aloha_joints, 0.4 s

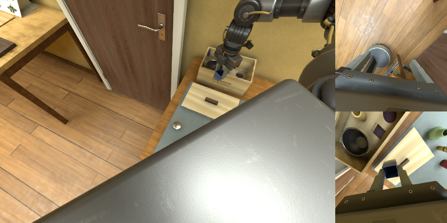R joints 91 70 -110 104 -72 -4 32, 420 -503 180, 0 0 -100, -100 -2 0, 37. L joints 125 55 -128 128 -72 10 -144, 411 371 318, 0 0 -100, 84 -54 0, 110. Torso joints 862. Base. Head -30 62. Camera 106 -32 739, 41 -23 -88, -50 -87 0
[2.181, 0.955, -2.232, 2.233, -1.250, 0.180, -2.521, 1.00, 1.589, 1.229, -1.915, 1.815, -1.253, -0.066, 0.553, 0.33, 0.862, 0.000, 0.000, 0.000, -0.522, 1.083]

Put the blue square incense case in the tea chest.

[2.177, 0.954, -2.232, 2.233, -1.249, 0.177, -2.519, 1.00, 1.627, 1.204, -1.964, 1.523, -1.231, 0.033, -0.016, 0.00, 0.864, 0.000, 0.000, 0.000, -0.522, 1.082]
